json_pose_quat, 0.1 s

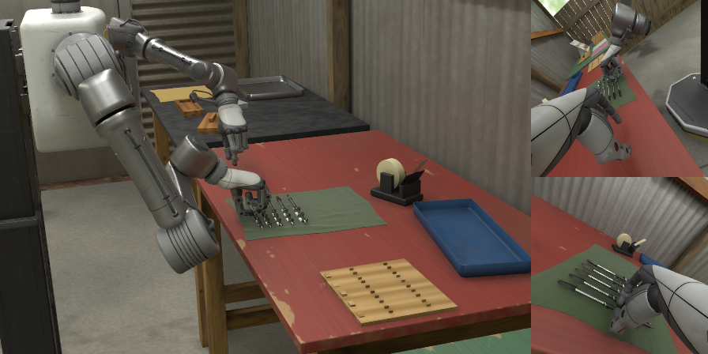R 448 -8 14, 22 11 -97, 97 -12 20, 0, tips 18 39 122, 20 62 123, 7 48 68, -11 46 60. L 453 279 78, 0 0 -100, -11 99 0, 26, tips 14 -22 134, 17 -80 135, 7 -47 80, -10 -43 72. Base. Camera 49 -1749 680, 23 92 -31, 97 -25 -4
{"right": {"position": [0.448, -0.008, 0.014], "rotation": [0.032, 0.740, 0.661, 0.120], "gripper": 0.000, "thumb": [0.018, 0.039, 0.122], "index": [0.020, 0.062, 0.123], "middle": [0.007, 0.048, 0.068], "ring": [-0.011, 0.046, 0.060]}, "left": {"position": [0.453, 0.279, 0.078], "rotation": [0.002, 0.054, -0.999, 0.000], "gripper": 0.026, "thumb": [0.014, -0.022, 0.134], "index": [0.017, -0.080, 0.135], "middle": [0.007, -0.047, 0.080], "ring": [-0.010, -0.043, 0.072]}, "base": [0.000, 0.000, 0.000]}

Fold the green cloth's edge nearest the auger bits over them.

{"right": {"position": [0.447, -0.012, 0.035], "rotation": [0.035, 0.730, 0.677, 0.092], "gripper": 0.007, "thumb": [0.017, 0.032, 0.122], "index": [0.019, 0.069, 0.123], "middle": [0.007, 0.047, 0.074], "ring": [-0.011, 0.044, 0.065]}, "left": {"position": [0.453, 0.278, 0.078], "middle": [0.006, -0.048, 0.080]}}
